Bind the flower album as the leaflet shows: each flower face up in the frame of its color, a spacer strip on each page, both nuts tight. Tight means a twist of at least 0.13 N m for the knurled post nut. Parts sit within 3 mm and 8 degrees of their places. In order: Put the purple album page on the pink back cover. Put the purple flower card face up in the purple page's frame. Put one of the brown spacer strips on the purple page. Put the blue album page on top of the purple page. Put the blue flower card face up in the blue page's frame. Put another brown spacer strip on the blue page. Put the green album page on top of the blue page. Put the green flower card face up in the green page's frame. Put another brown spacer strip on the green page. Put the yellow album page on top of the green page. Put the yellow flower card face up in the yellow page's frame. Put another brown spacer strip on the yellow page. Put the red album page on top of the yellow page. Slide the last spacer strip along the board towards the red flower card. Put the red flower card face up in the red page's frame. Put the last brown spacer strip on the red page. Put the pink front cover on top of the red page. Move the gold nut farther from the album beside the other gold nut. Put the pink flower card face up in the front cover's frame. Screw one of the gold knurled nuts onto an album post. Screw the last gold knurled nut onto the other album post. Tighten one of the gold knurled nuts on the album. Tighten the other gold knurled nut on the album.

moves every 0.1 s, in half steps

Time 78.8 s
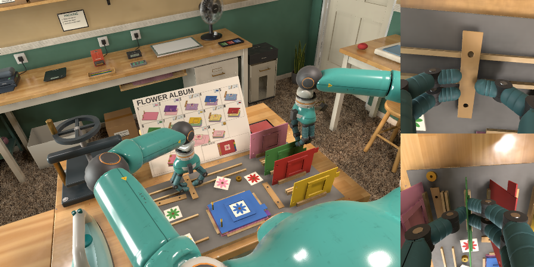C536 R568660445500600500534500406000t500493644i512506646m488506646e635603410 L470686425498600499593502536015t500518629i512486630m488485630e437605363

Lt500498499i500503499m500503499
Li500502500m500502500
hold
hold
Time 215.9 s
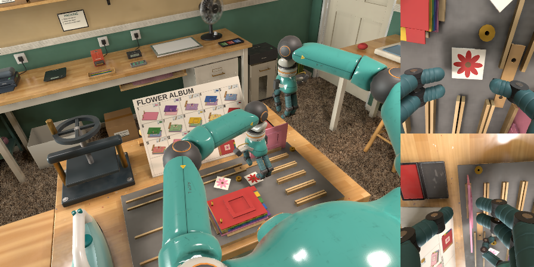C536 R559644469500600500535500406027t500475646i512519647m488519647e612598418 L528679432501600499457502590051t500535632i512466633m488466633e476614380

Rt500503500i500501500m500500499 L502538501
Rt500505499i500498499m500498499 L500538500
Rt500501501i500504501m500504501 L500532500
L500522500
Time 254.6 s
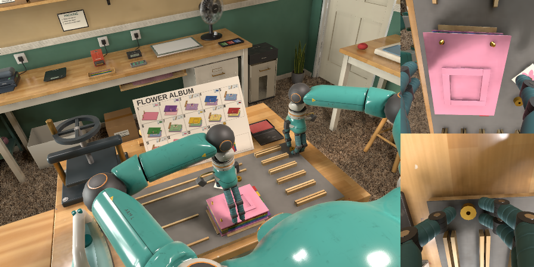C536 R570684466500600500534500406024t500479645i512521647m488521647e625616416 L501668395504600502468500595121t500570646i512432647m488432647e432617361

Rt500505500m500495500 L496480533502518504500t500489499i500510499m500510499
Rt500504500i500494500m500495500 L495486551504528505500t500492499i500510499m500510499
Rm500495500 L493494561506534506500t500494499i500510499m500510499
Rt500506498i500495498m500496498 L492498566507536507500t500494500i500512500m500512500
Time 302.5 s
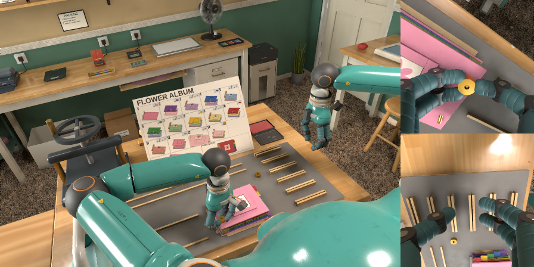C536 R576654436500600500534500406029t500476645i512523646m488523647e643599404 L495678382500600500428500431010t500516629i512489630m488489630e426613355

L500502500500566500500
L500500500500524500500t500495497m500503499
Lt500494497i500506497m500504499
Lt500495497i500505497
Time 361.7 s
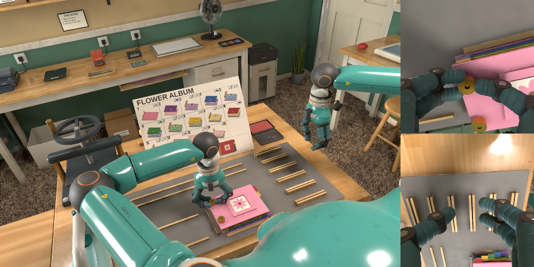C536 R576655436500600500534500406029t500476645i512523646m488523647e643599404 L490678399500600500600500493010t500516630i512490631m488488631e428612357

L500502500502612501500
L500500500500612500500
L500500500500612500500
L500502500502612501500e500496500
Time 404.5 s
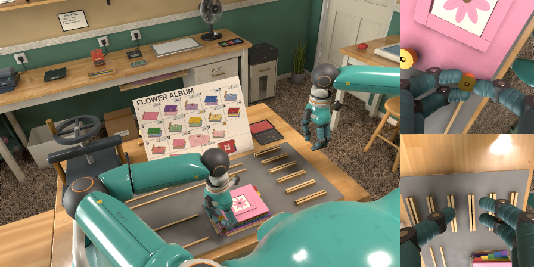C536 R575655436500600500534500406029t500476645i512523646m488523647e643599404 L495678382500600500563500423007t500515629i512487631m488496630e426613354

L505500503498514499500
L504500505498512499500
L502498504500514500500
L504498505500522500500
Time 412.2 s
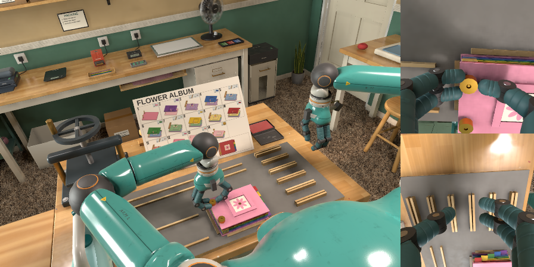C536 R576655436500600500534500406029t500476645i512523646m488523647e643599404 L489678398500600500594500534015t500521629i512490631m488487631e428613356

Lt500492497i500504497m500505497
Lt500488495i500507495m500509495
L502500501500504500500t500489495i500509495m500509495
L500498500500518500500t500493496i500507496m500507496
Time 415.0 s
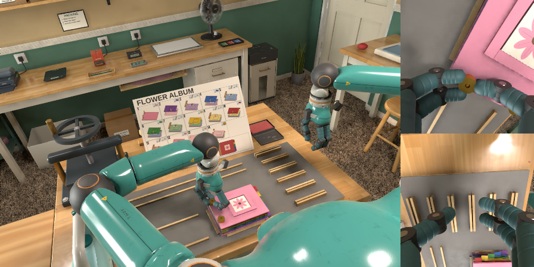C536 R576655436500600500534500406029t500476645i512523646m488523647e643599404 L489678399500600500571500429008t500516629i512490631m488492630e428613356

L500498500500514500500
L500498500500514500500
L500500500500500500500
hold
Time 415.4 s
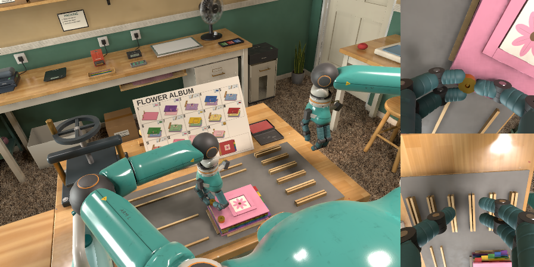C536 R576655436500600500534500406029t500476645i512523646m488523647e643599404 L489679399500600500567500426008t500516629i512490631m488492630e428613356

hold
hold
hold
L500498500500516500500
L500496500499528502500
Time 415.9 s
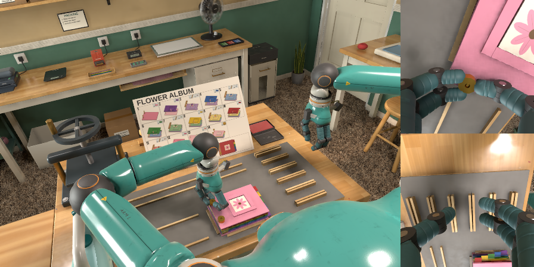C536 R576655436500600500534500406029t500476645i512523646m488523647e643599404 L489678399500600500564500423008t500516629i512490631m488492630e428613356

L500496500499522502500t500489494m500506496
L500498500500510500500
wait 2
Lt500494497i500507497m500503498
Lt500500499i500501500m500501500
Lt500502500i500499500m500498500
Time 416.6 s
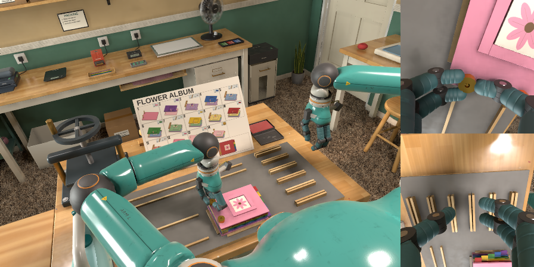C536 R576655436500600500534500406029t500476645i512523646m488523647e643599404 L489678399500600500557500418009t500516629i512489631m488492630e428613356

Lt500503500i500498500m500497500
Lt500503500i500497499m500496499
Lt500507500i500491499m500488499
Lt500507501i500488499m500486499
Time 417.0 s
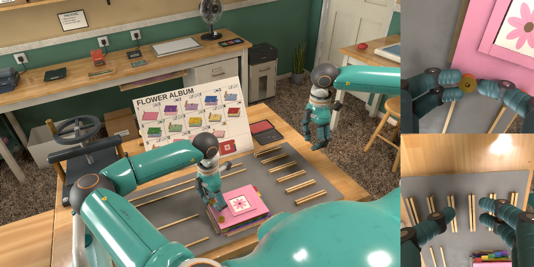C536 R576655436500600500534500406029t500476645i512523646m488523647e643599404 L489678399500600500556500417018t500521629i512484631m488487630e428613356

Lt500503500i500492500m500488500
Lm500495500
Lt500499500m500499501
hold
hold
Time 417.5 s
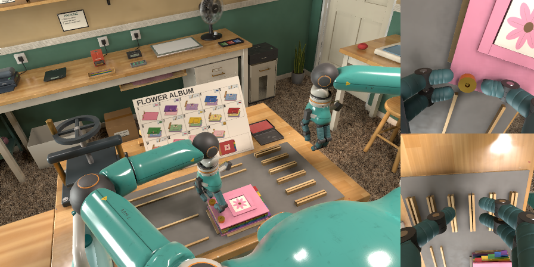C536 R576655436500600500534500406029t500476645i512523646m488523647e643599404 L489678399500600500556500417031t500524629i512477631m488477631e428613357

L500494500
L500484500
L495468497500498500500
L485452493500492500500
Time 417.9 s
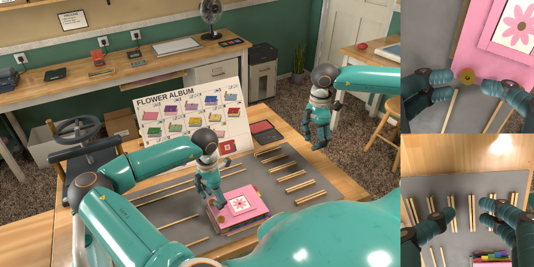C536 R576655436500600500534500406029t500476645i512523646m488523647e643599404 L488673398500600500557500418030t500524630i512477631m488477631e428611356

L466442486500484500500
L448438477500474500500
L435436472500468500500
L432436470498466499500
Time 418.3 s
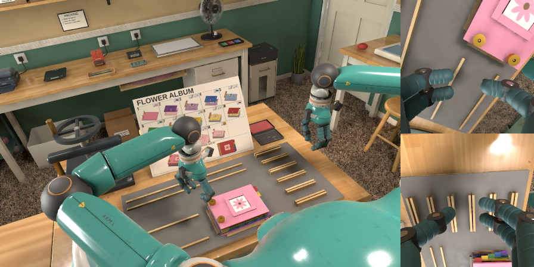C536 R576655436500600500534500406029t500476645i512523646m488523647e643599404 L477660393500600501572500431030t500524630i512477631m488477631e421604347

L441446473498472499500
L459460482500480500500
L476478490499488502500
L490490496
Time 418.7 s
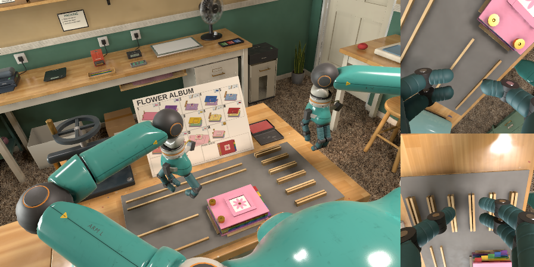C536 R576655436500600500534500406029t500476645i512523646m488523647e643599404 L469653390500600500581500441030t500524630i512477631m488477631e416599338

hold
hold
hold
hold
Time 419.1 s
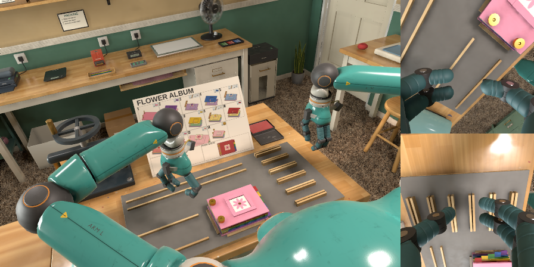C536 R576655436500600500534500406029t500476645i512523646m488523647e643599404 L469652390500600500581500441030t500524630i512477631m488477631e416599338

hold
hold
hold
hold
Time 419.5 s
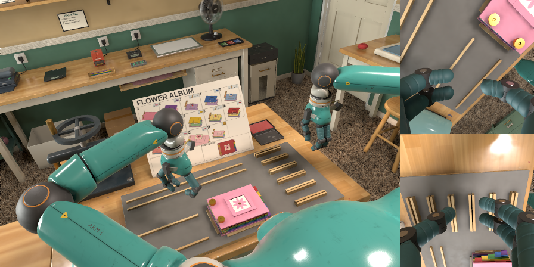C536 R576655436500600500534500406029t500476645i512523646m488523647e643599404 L469652390500600500581500441030t500524630i512477631m488477631e416599338

done
